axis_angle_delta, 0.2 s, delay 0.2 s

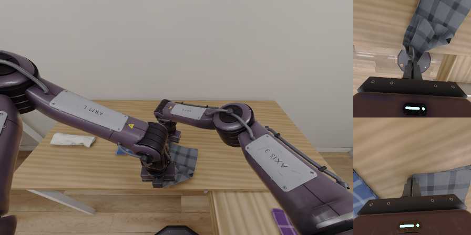R 558 36 835, 0 -1 -100, -32 -95 0, 3. L 324 62 930, 0 0 -100, 1 -100 0, 3. Base. Head 0 45. Camera 138 1 1481, 70 0 -71, 0 -100 0

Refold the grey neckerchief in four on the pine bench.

right position: 0.2 -0.2 1.0; rotation: 0.36 -0.24 0.90 1.1; gripper: 0.0
left position: 0.0 -0.3 0.4; gripper: 0.6
base: 0.0 0.0 0.0
head: 0.1 0.0
